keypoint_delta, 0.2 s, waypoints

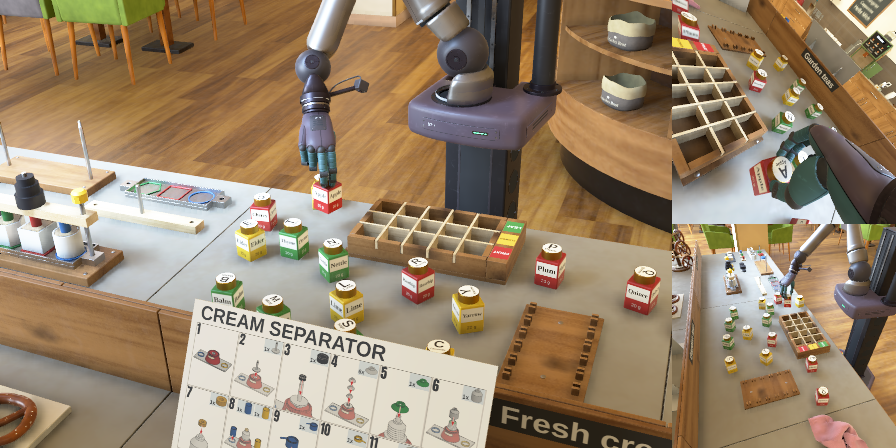R -52 745 1574, 0 100 0, 6 0 -100, 31, tips 15 23 124, 24 69 125, 6 69 126, -10 40 60, -21 40 55. Base. Camera 881, -2 48 88, 100 5 0

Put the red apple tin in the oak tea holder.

R553482468499499484501499515t501513497i499494499m500493498r500501497l500500499 B500500500
